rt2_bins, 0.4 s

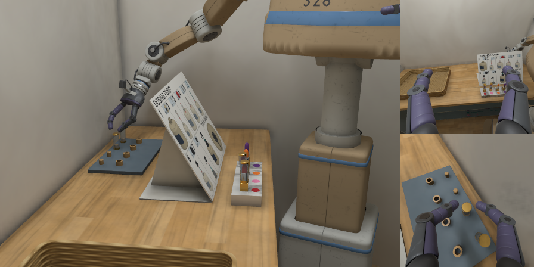R 125 -698 949, 72 -14 -68, -19 -98 0, 30, tips 0 -24 146, 0 23 146. L 310 130 1329, 29 -95 -15, -96 -29 -3, 126, tips 0 75 146, 0 -74 147. Base. Camera 1201 169 1354, -85 -43 -30, -45 89 -1

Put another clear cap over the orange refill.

0 128 128 127 128 128 128 193 128 128 128 128 128 128 128 128 128 128 128 128 0 128 128 128 128 128 128 128 128 128
